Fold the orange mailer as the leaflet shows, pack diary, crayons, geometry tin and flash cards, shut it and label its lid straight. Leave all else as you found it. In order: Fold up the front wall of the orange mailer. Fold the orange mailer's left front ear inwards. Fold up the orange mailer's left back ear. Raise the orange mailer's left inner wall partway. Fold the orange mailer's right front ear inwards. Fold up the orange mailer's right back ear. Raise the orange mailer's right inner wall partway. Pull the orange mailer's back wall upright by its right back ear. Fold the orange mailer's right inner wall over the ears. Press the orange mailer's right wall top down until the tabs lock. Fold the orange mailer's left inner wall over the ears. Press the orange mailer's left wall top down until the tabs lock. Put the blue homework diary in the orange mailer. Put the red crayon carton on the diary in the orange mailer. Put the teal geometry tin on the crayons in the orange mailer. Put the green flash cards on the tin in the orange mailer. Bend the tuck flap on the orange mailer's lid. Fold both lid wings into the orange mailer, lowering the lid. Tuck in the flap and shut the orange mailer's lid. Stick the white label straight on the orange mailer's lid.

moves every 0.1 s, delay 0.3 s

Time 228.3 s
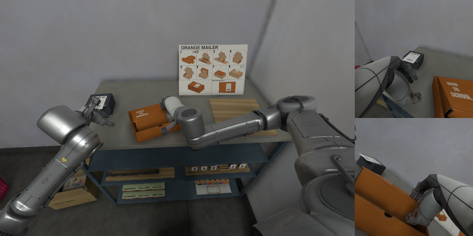C543 R488613378477585548465447577042t513519634i525577635m507578635r489575632e597579340 L431605356537582545577500436035t514475634i525424635m507424635r489424631e390617260 E481544

R501501496490500496500t500500499i500501500m500501500r500501501
R501502495488500495500t500501500i500501500m500501500r500502501
R502504494488500495500t500501500i500501500r500502500
R502506493489500495500t500500501m500500499r500502500
R502509493489500495500t499497500i500502500m500501499r500503500e496489505
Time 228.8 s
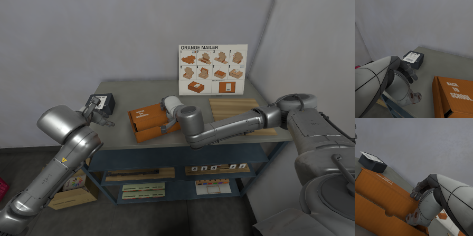C543 R488613377480588542463453580046t513516634i525578636m507579636r489575632e596577341 L431605356537582545577500436035t514475634i525424635m507424635r489424631e390617260 E481544

R502510494489500495500t499494499i500508499m500505499r500508499e496489505
R501510496491500496500t499492499i499513499m500510499r500512499e496492504
R501510498493500497500t499495500i499512499m500509500r500512499e495496503
R500509499495500498500t500499500i500505500m500508500e496499502
R500506500497500498500e498502501
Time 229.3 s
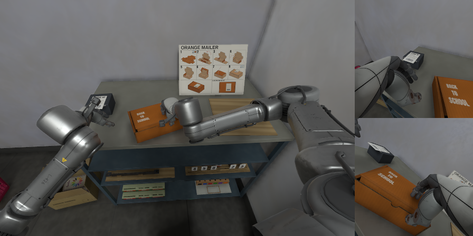C543 R490618374488596524460473588053t513515634i525582636m507585635r489580632e595571343 L431605355537582545577500436035t514475634i525424635m507424635r489424631e390617259 E481544

R500500500i500498501e498500501
R500489500i500498500e500493502
R502476500500500500500i500497500m500502501e504485502
R510465502503500502500m500498501e512480498
R520463504507500503500m500496500e522480492
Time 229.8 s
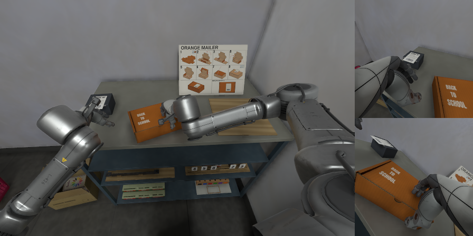C543 R490621373492598517459481589066t512511634i525593635m507593634r489591631e594570344 L431605356537582545577500436035t514475634i525424635m507424635r489424631e390617260 E481544

R528463508510500504500i500501500m500496500e533482485
R532464510511500505500e537484480
R534465511512500506500e539482476
R532469509512500505500
R520479505508500503500
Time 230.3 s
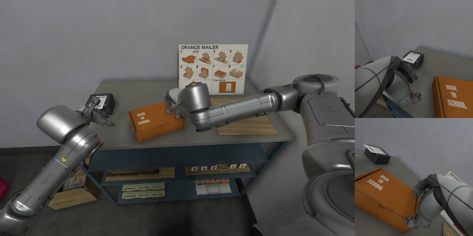C543 R497605376488596525460473587064t512511634i525590635m507591635r489591631e603561341 L431604355537582545577500436035t514475634i525424635m507424635r489424631e390617260 E481544

R507492501
hold
hold
R499499499
hold
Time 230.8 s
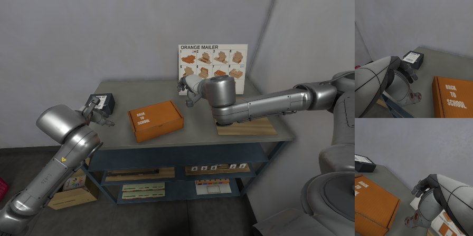C543 R509592381481590539462457582064t512511634i525591635m507591635r489591631e617554332 L431604356537582545577500436035t514475634i525424635m507424635r489424631e390617260 E481544

B501504498
B504517492
B507532484
B509541479
B509540480
